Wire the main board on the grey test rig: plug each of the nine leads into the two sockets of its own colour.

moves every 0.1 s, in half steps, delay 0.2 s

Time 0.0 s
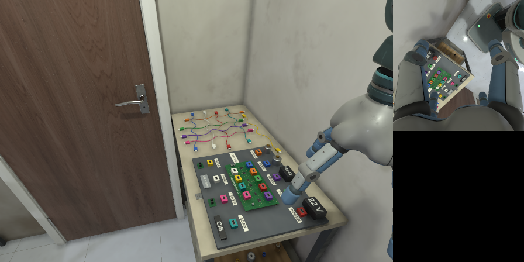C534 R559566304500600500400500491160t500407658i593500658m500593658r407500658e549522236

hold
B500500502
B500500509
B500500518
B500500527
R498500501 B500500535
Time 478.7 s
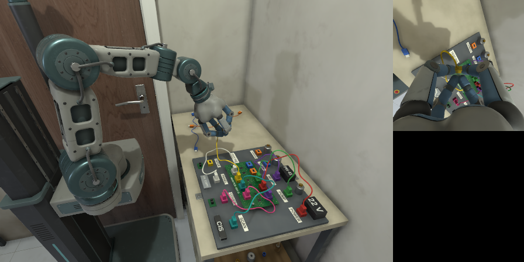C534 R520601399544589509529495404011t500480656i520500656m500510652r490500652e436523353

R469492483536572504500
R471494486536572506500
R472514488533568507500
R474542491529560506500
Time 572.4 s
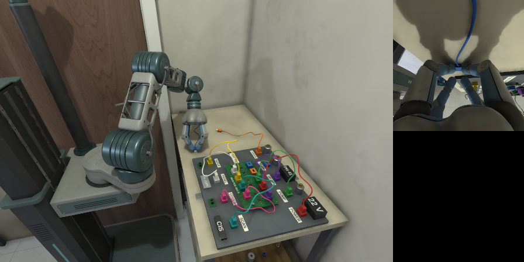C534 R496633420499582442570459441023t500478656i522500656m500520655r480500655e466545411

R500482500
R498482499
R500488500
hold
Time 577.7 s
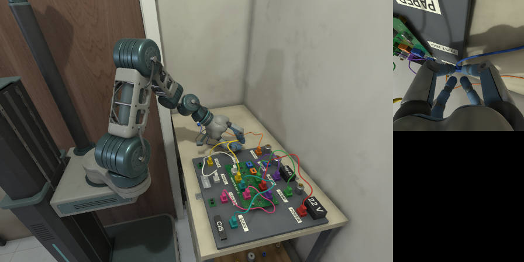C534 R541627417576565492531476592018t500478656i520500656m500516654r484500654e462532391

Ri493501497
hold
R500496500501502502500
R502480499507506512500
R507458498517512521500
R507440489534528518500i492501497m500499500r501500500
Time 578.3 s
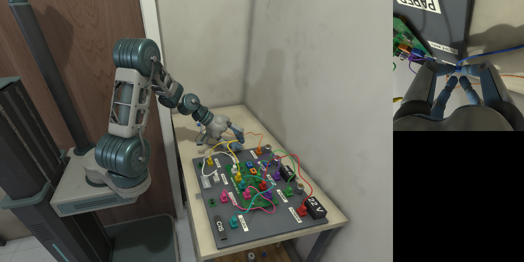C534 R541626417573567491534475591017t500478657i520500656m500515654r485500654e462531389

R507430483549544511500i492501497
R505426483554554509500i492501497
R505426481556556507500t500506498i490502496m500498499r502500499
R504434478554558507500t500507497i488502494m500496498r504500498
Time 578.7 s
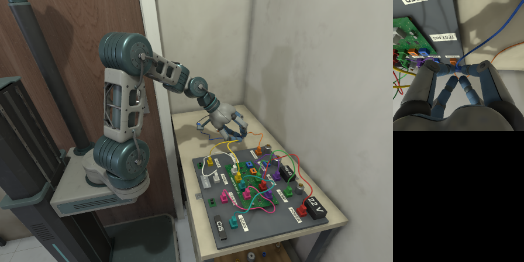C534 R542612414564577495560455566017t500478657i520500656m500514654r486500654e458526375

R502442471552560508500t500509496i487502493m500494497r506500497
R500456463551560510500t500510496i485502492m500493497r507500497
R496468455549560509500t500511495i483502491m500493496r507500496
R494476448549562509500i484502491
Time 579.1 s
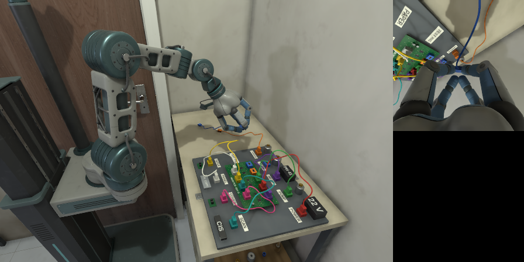C534 R542600408557582500581444515013t500479656i519500656m500511652r489500652e454524366

R493478450549562509500i484502491
R493478450547562511500i484502491
R492480452544564512500i484502492
R493484459544564512500i484502492
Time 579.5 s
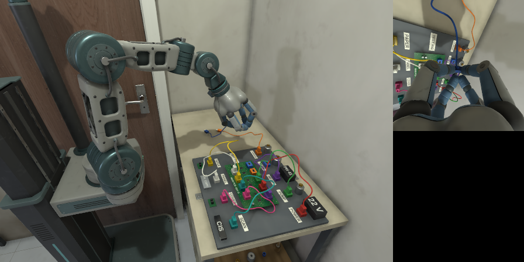C534 R541595398551586505579455459012t500479656i519500656m500510652r490500652e448523358

R497490466544564512500i484502492
R505510483543566510500i484502492
R515532500540570507500i484502491
R522548517538570506500i484502491
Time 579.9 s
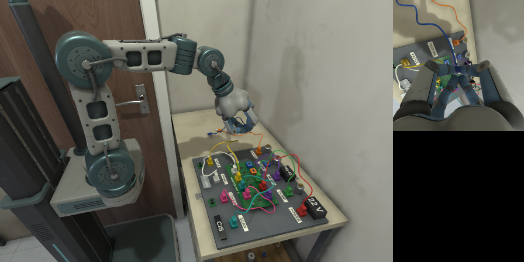C534 R540593391547588509551481416012t500479656i519500656m500510652r490500652e446523355

R525554521538570504500i484502491
R527556524538570504500i484502492
R526554526538570504500i484502492e540516521
R528554526538568504500i484502492
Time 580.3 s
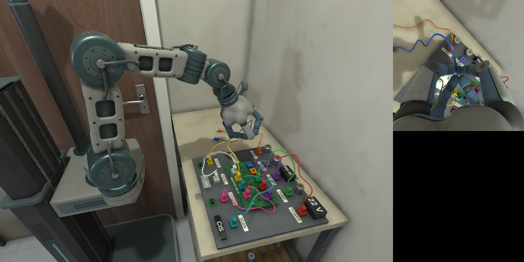C534 R546606396547588509497512401012t500479656i519500656m500510652r490500652e453524360

R527554524539566502500i484502491
R526558520531552502500i484502491
R522564512518532501500i484502491
R514558502508516500500i484502492
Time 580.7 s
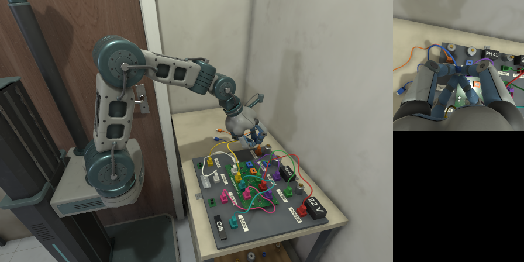C534 R552618400548587509457533416012t500479656i519500656m500510652r490500652e462528365

R510548492i484503492
R509528474t500508496i487503493m500497498r503500498
R510512457t500504498i493503496m500503501r497500501
R509502451t500503499i495502497m500505502r495500502
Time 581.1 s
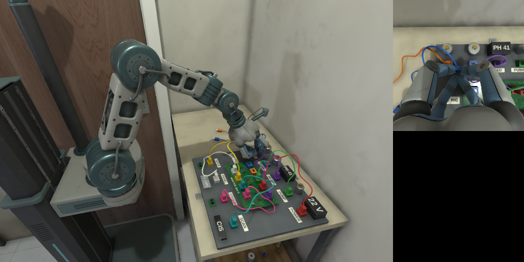C534 R554626399549587509453535419012t500479656i519500656m500510652r490500652e467530367

R509500459t500505499i494500498m500503502r497500502
R505500474
hold
hold
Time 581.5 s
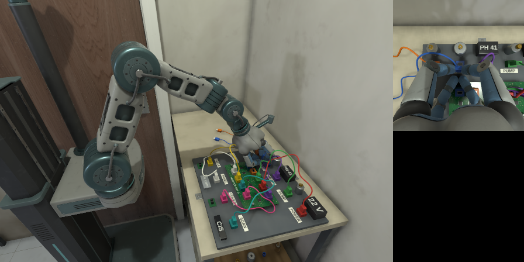C534 R556627390549587509453535419016t500479657i521500656m500514654r486500654e467530363

hold
hold
R512502495501496496500
R521504493502494494500
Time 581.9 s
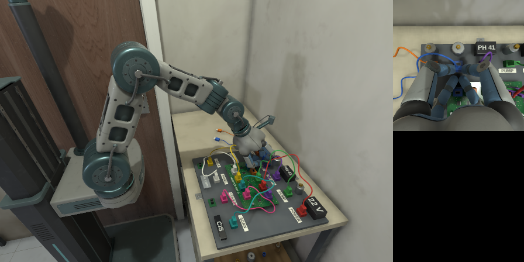C534 R556627390549587509454535419016t500479657i521500657m500514654r486500654e467530363

R523506498
R518502509t500506498i491500497m500499500r501500500
R510500509
hold
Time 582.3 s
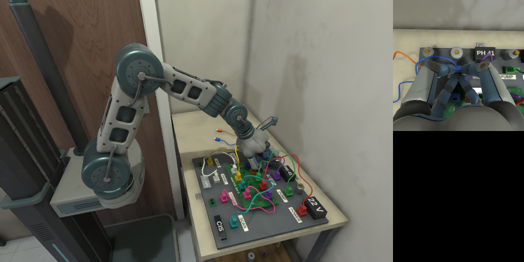C534 R560627390551586511456537418016t500479657i521500657m500514654r486500654e470532363

R500500500
Rm500498500r501500500
hold
R501496504
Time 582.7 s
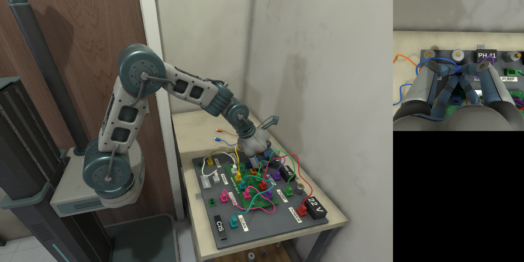C534 R560627391551586511456537418014t500480657i521500657m500513654r487500654e470532364

R501488511
R502478517
R503466518
R505458514
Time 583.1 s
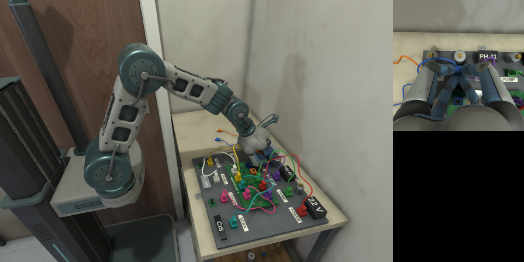C534 R560624393551586511456536418013t500480657i521500657m500512654r487500654e470531364

R505456505
R504468501
R502484501
hold
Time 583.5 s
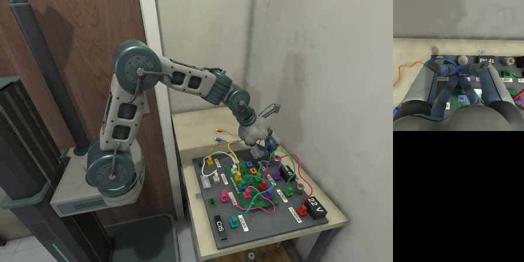C534 R561617394551585511456537418013t500480657i521500657m500512654r487500654e468529364

R500500500
hold
hold
hold
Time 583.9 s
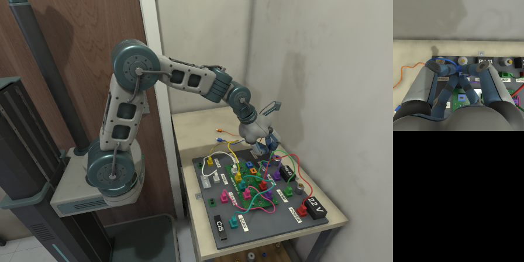C534 R561616395551586511456537418013t500480657i521500657m500512654r487500654e468529364

hold
hold
R507506489
R512512480
R512522480
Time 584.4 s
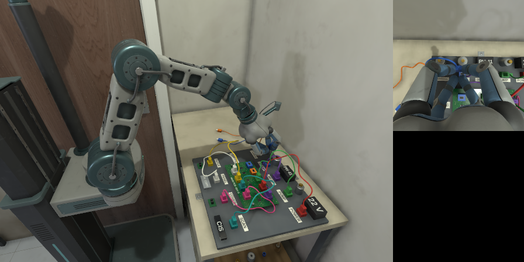C534 R562617394551586511456537418013t500480657i521500657m500512654r487500654e468530364

R505528491
R499530498
R494530498
R490526497
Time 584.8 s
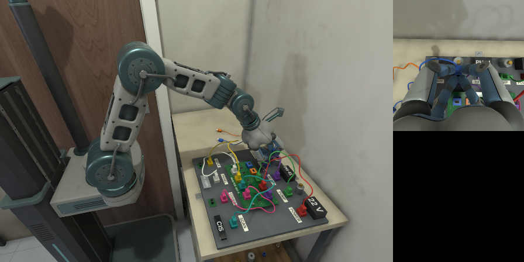C534 R563623391550586511456536418013t500480657i521500657m500512654r487500654e471531364

R488520497e495510495
R488514497e491506493
R488510497
hold
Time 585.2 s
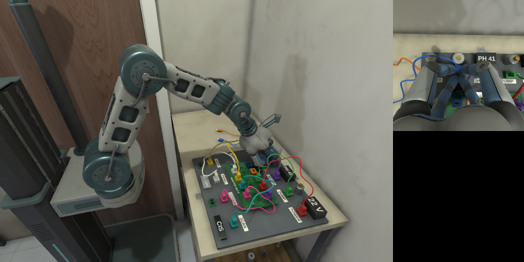C534 R561627391551586511456536418013t500480657i521500657m500512654r487500654e470533363

R498504499
hold
hold
hold
R500502500
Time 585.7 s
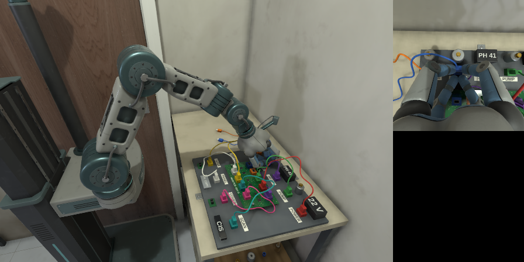C534 R560628391551586511456536418013t500480657i521500657m500512654r487500654e470532363

R499504502
R499506502
R499506502
R500506500
R500506500
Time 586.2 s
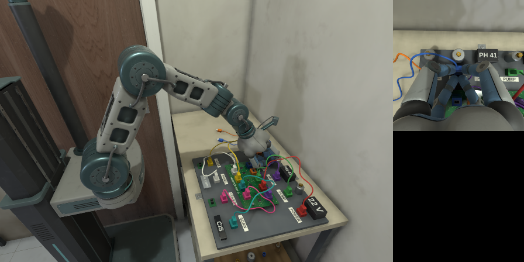C534 R560628391551585511456537418013t500480657i521500657m500512654r487500654e471533363

R500506500t500507497i489500495m500499499r502500499
R500504500500500500500t500509496i487500494m500497498r504500498
Rt500510496i485500493m500495497r506500497
Rt500511495i483500492m500493496r507500496
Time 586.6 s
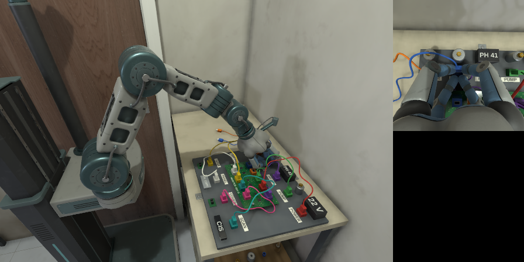C534 R560629391551585511457537418012t500480657i521500657m500511654r488500654e471533364

Rt500512495i481500491m500492496r508500496
R501506498t500513494i479500490m500491495r510500495
R501508498
hold
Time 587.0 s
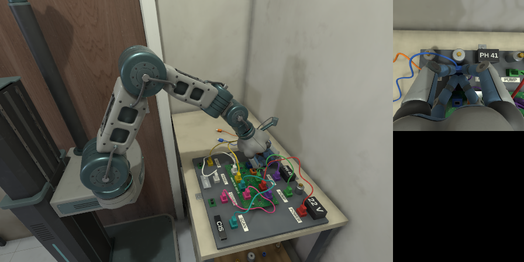C534 R560629391551585511457537418010t500481657i520500657m500510653r489500653e471533364

R499508498
hold
hold
hold
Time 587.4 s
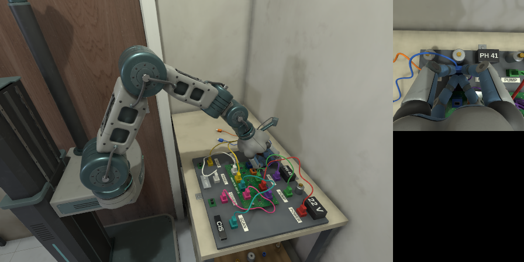C534 R560629391552585511457537418010t500481657i520500657m500510653r490500653e471533364

R498508499499504502500t500515492i477500487m500488493r512500492
R496506501499508502500t500516492i476500487r513500492
R494506500499510502500m500488492
R494506500499508502500
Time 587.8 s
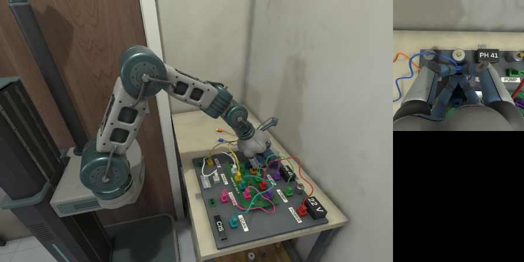C534 R560629391552585510455537419009t500481657i520500657m500509653r490500653e471533364

R494506500499508502500
R494508500499506502500
hold
R496508499
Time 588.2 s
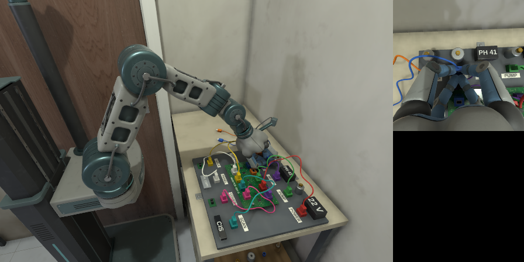C534 R559629391552585507450537422009t500481657i520500657m500509652r490500653e470532365

hold
hold
R495508496499494502500
R493508494499490502500
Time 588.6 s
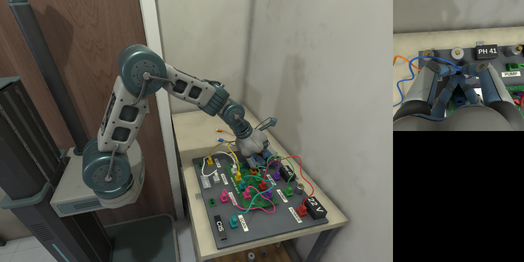C534 R559629391553585507450537422009t500481657i520500657m500509652r490500653e470532365

R495508496499488502500
R496508499499488504500
R496508501499496504500
R495508503501506502500
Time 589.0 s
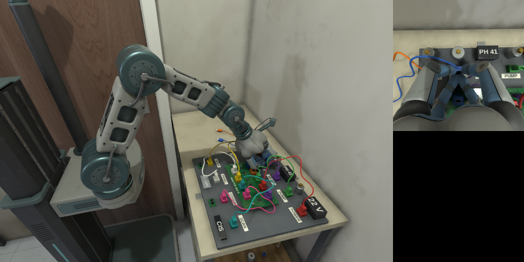C534 R559629391552585510456537418009t500481657i520500657m500509652r490500653e470532364

R495508503501510502500
R496508501499510504500
R496508499499502504500
R497508497499494502500
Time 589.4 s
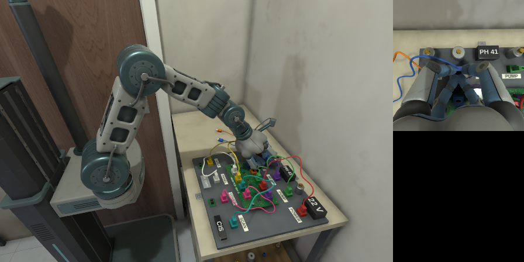C534 R559629391553585509453538420009t500481657i520500657m500509652r490500653e470532365

hold
hold
R496508499
hold
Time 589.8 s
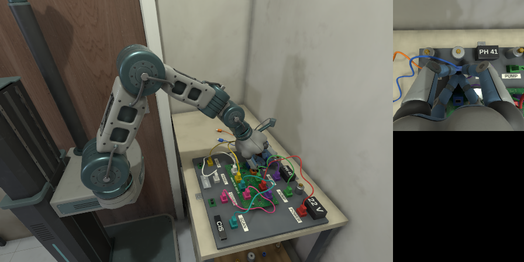C534 R559630391553584510455538419009t500481657i520500657m500509652r490500653e470532364

hold
R496510499499500504500t500520489i469500481m500482488r518500488
R496512499i468500480m500481487r520500487
R496514499
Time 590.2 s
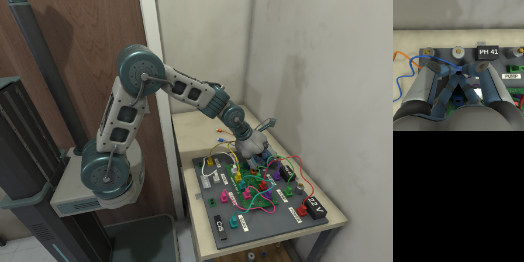C534 R559630391553584510455538419009t500481657i520500657m500509652r490500653e470532364

R496516499t500520489
R496516499
R496514499
hold
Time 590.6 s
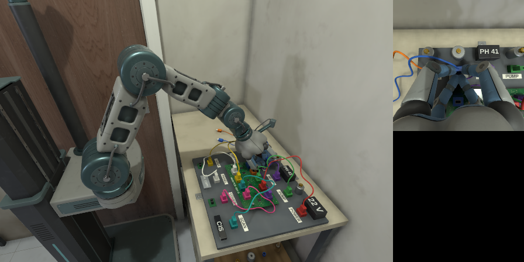C534 R559631391553585510455538419008t500482656i520500657m500509652r491500653e470533364

hold
R494514498
R494516498
hold
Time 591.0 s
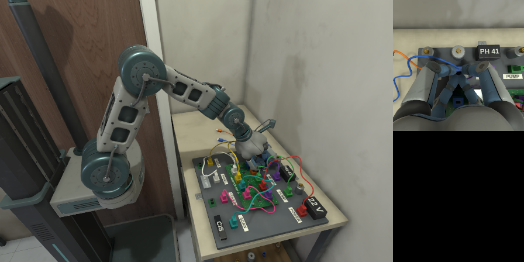C534 R559631391553584510455538419008t500482656i520500657m500509652r491500653e470533364

R494518498
R494520498
R494522498
hold
hold
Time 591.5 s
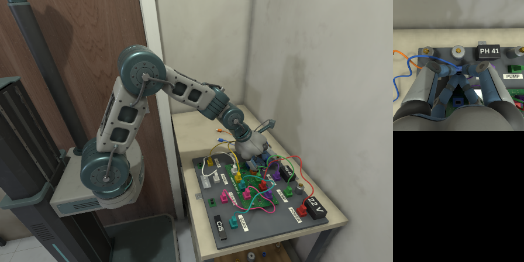C534 R559631391554584510455538419008t500482656i520500657m500509652r491500653e471533364

R494522498498506506500t500527483i459500470m500473478r528500477
R494522498498512506500t500528482i457500468m500471476r530500476
R496522499498514506500i457500467m500471476r530500475
R496522499500512506500
R496522499500502506500
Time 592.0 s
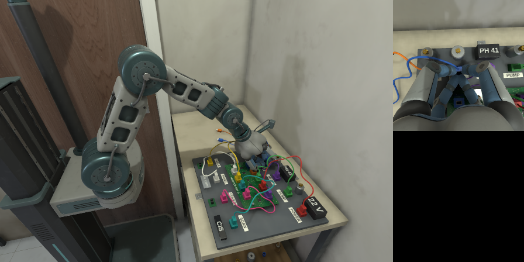C534 R559631391554584506450538422006t500483655i520500657m500508652r491500652e471533366

R495524496498492506500
R495524496498486506500
R493524496500482506500
R493522496500480506500
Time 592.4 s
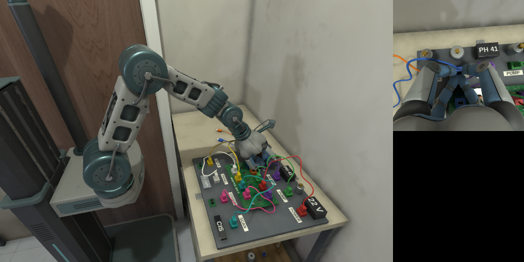C534 R559631391554584507451538421006t500483655i520500657m500508652r491500652e471533365

R492522498498482506500
R494522500498492506500
R494522500500504506500
R493522502500510508500
